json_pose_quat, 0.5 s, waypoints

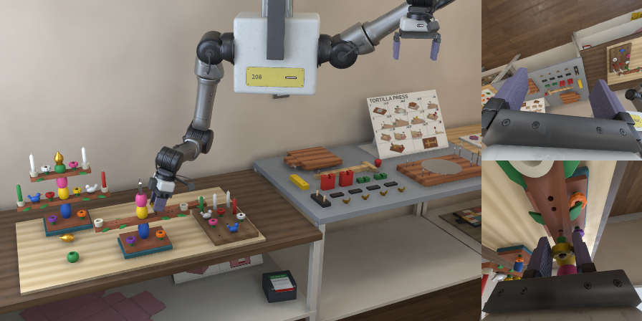R 362 -388 167, 16 -28 -94, 87 49 0, 33. L 405 414 719, 0 0 -100, 0 -100 0, 94. Base. Camera 1999 90 1037, -92 -10 -39, -11 99 0
{"right": {"position": [0.362, -0.388, 0.167], "rotation": [0.145, 0.499, 0.850, -0.082], "gripper": 0.033}, "left": {"position": [0.405, 0.414, 0.719], "rotation": [0.000, -1.000, 0.000, 0.000], "gripper": 0.094}, "base": [0.000, 0.000, 0.000]}

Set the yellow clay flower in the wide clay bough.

{"right": {"position": [0.362, -0.388, 0.153], "rotation": [0.146, 0.499, 0.850, -0.082], "gripper": 0.047}}
